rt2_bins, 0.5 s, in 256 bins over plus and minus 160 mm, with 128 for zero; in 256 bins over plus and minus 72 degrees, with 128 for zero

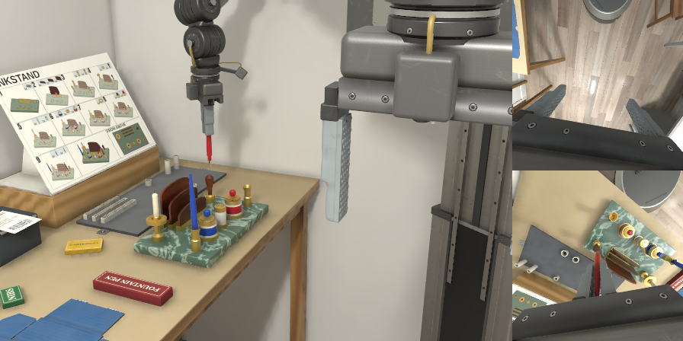R 208 -567 1012, 0 -1 -100, 20 98 -1, 10. L 569 395 1233, 0 0 -100, -50 86 0, 110. Base. Camera 858 633 1398, -52 -79 -34, -83 55 -1

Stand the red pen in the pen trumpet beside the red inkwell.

0 84 178 111 128 127 138 240 128 128 128 128 128 128 0 128 128 128
